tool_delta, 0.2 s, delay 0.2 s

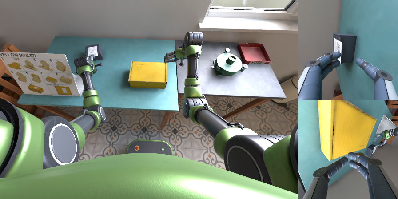R 120 613 582, -69 70 18, -73 -65 -24, 0, tips 0 -9 145, 12 8 145, -12 8 146. L -436 706 662, -21 43 88, 10 90 -42, 37, tips 0 27 146, 12 -26 147, -12 -27 146. Base. Camera 1560, 0 90 43, 100 0 0

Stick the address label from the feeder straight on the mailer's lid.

R500500500500500500503t500499501i500502502m500502501 L499487522501500501490t500495500i500505500m500505500
